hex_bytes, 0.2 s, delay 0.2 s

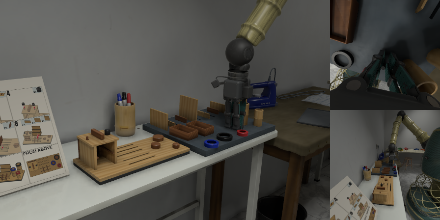R 235 339 1025, 1 100 0, 67 -1 75, 13. Camera 377, 1 28 96, 100 -2 0

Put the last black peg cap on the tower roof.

8017EE784800800800FFF
